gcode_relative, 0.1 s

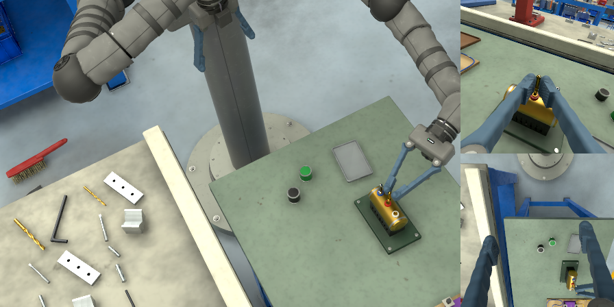R 327 -94 353, 0 0 -100, -12 99 0, 124. L 737 83 126, 26 -93 -27, -96 -27 0, 6. Camera 1352 -406 1575, -53 13 -84, 47 87 -16

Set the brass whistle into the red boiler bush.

T2 G91 G1 X0.2 Y-0.7 Z-0.9 A0.0 B0.0 C0.0 S6.2
